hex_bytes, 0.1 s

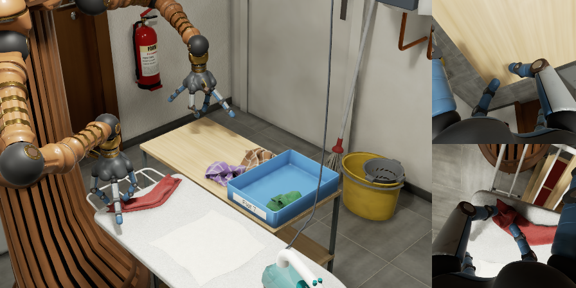R -364 1202 1652, -1 100 3, 97 0 22, 41, tips 0 -30 179, 146 0 158, 0 30 179, -144 0 160. L -86 1145 2160, 0 100 0, -50 0 -87, 34, tips 0 27 179, 146 0 157, 0 -27 179, -146 0 158. Base. Camera 2124, -1 52 86, 100 2 0

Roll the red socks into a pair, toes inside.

80680884B800800800C8C800800800800800800800800800800800800800800800800800800D31800800800800800800800800800800800800800800800
